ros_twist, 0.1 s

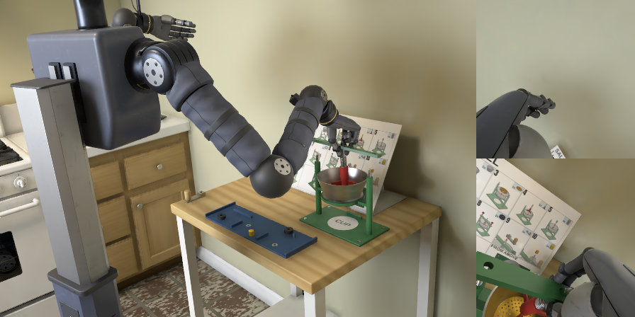R 523 -419 239, 12 1 -99, 93 -35 11, 3, tips 15 37 123, 23 54 124, 6 56 123, -10 43 56, -22 42 51. L 517 114 610, 59 -79 -19, -77 -62 16, 96, tips 15 12 123, 21 -106 124, 4 -106 125, -13 -107 122, -28 -104 102. Base. Camera -670 -989 693, 74 59 -33, 60 -80 -8

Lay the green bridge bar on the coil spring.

right_twist: {linear: {x: -0.007, y: -0.002, z: -0.011}, angular: {x: -0.35, y: -0.45, z: -0.39}}
right_gripper: {position: 0.000}
right_thumb: {thumb_x: 0.000, thumb_y: 0.000, thumb_z: 0.000}
right_index: {index_x: 0.000, index_y: 0.000, index_z: 0.000}
right_middle: {middle_x: 0.000, middle_y: 0.000, middle_z: 0.000}
right_ring: {ring_x: 0.000, ring_y: 0.000, ring_z: 0.000}
right_little: {little_x: 0.000, little_y: 0.000, little_z: 0.000}
left_twist: {linear: {x: 0.000, y: 0.000, z: 0.000}, angular: {x: 0.00, y: 0.00, z: 0.00}}
left_gripper: {position: 0.096}
left_thumb: {thumb_x: 0.000, thumb_y: 0.000, thumb_z: 0.000}
left_index: {index_x: 0.000, index_y: 0.000, index_z: 0.000}
left_middle: {middle_x: 0.000, middle_y: 0.000, middle_z: 0.000}
left_ring: {ring_x: 0.000, ring_y: 0.000, ring_z: 0.000}
left_little: {little_x: 0.000, little_y: 0.000, little_z: 0.000}
cmd_vel: {linear: {x: 0.000, y: 0.000}, angular: {z: 0.00}}
